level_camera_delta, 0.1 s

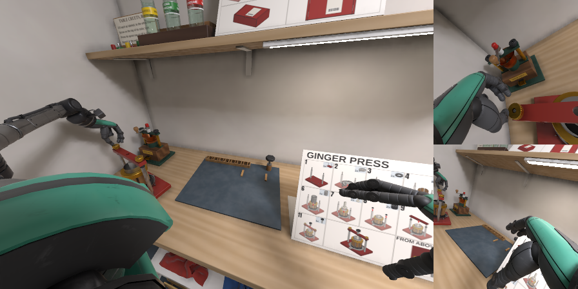R 244 255 146, -48 77 43, -12 -54 83, 96, tips 15 -12 123, 21 106 124, 4 106 125, -13 107 122, -28 104 102. L -491 298 597, 0 100 1, -15 1 -99, 20, tips 6 -37 120, 24 -73 126, 6 -72 125, -10 -41 64, -21 -39 59. Base. Head 46 26. Camera 526, -3 49 87, 100 5 0

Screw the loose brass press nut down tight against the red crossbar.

R501499497500500500500 L518495494499501500537t517539503i500495500m500494500r500500501l500500501 B500500501 E499500
